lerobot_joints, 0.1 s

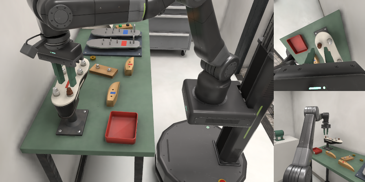R joints -35 44 39 0 97 143, 608 309 206, 0 0 -100, 95 -30 0, 29. Torso joints 331. Base. Camera 389 794 595, 2 -76 -65, -100 -5 2
{"j1.pos": -35.3, "j2.pos": 43.7, "j3.pos": 39.3, "j4.pos": 0.0, "j5.pos": 97.1, "j6.pos": 142.7, "grip.pos": 26, "t1.pos": 330.9, "forward.pos": 0.0, "left.pos": 0.0, "turn_left.pos": 0.0}

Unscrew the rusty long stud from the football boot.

{"j1.pos": -35.1, "j2.pos": 43.7, "j3.pos": 40.4, "j4.pos": 0.2, "j5.pos": 95.6, "j6.pos": 152.1, "grip.pos": 26, "t1.pos": 330.9, "forward.pos": -0.2, "left.pos": 0.0, "turn_left.pos": 0.0}
